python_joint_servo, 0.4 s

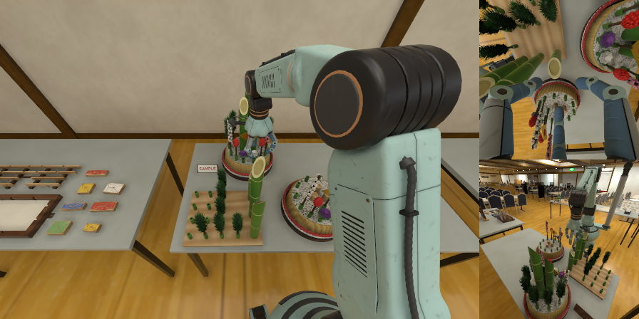R joints -7 25 86 -3 66 56, 523 52 343, -4 -4 -100, 66 -75 0, 61, tips 0 -39 147, 33 19 147, -33 19 147. Torso joints 305. Base. Camera 49 197 817, 67 -11 -73, -16 -99 0
arm.servo_j([-0.116, 0.441, 1.497, -0.047, 1.147, 0.982])
arm.gripper.move(0.061)
arm.move_thumb(0.000, -0.039, 0.147)
arm.move_index(0.033, 0.019, 0.147)
arm.move_middle(-0.033, 0.019, 0.147)
torso.move(0.305)
base.move(0.000, 0.000, 0.000)

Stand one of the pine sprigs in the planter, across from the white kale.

arm.servo_j([-0.278, 0.556, 1.397, -0.052, 1.141, 1.181])
arm.move_thumb(0.000, -0.038, 0.146)
arm.move_index(0.032, 0.019, 0.147)
